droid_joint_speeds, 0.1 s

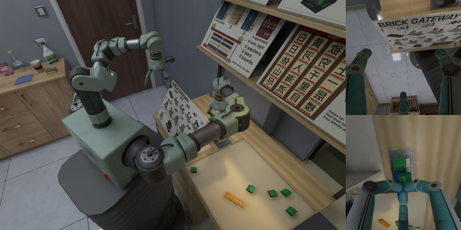R joints 92 24 -101 72 -115 97 -104, 600 -151 139, 0 1 -100, 53 -85 -1, 3, tips 0 -10 132, 8 4 133, -8 5 133. L joints 112 37 -93 99 -112 120 -68, 483 182 336, 0 0 -100, 0 -100 0, 142, tips 0 82 147, 71 -41 147, -71 -41 147. Torso joints 370. Base. Camera -127 -508 944, 51 51 -70, 65 -76 -8

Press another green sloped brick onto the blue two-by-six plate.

[0.00, 0.19, 0.01, 0.66, -0.53, -0.27, 1.05, 1.00, 0.000, 0.000, 0.000, 0.000, 0.000, 0.000, 0.000, 0.000, 0.000, 0.00, 0.00, 0.00, 0.01, 0.00, 0.00, 0.00, 0.00, 0.000, 0.000, 0.000, 0.000, 0.000, 0.000, 0.000, 0.000, 0.000, 0.000, 0.000, 0.000, 0.00]
